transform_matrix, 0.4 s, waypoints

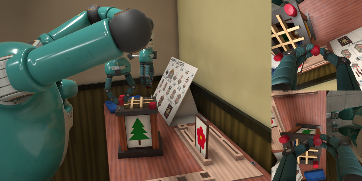R 332 -73 237, -1 0 -100, -99 13 1, 14, tips 0 -16 144, 12 16 146, -12 15 146. L 480 70 240, 0 0 -100, 58 81 0, 13, tips 0 15 144, 12 -15 146, -12 -16 146. Base. Camera 193 -922 506, 22 94 -27, 97 -25 -9
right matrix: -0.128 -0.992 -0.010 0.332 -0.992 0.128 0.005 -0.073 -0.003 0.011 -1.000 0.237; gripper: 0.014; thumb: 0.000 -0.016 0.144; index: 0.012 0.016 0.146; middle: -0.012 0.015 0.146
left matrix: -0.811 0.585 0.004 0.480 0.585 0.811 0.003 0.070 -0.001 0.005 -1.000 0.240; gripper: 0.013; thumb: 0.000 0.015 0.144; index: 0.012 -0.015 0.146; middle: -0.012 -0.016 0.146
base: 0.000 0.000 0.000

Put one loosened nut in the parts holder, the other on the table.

right matrix: -0.860 -0.511 -0.016 0.329 -0.511 0.860 0.005 -0.150 0.011 0.012 -1.000 0.192; gripper: 0.000; thumb: 0.000 0.007 0.133; index: 0.012 -0.003 0.137; middle: -0.012 -0.005 0.137
left matrix: -0.083 0.997 0.001 0.490 0.997 0.083 0.005 0.141 0.005 0.002 -1.000 0.180; gripper: 0.001; thumb: 0.000 -0.009 0.132; index: 0.012 0.005 0.137; middle: -0.012 0.006 0.136
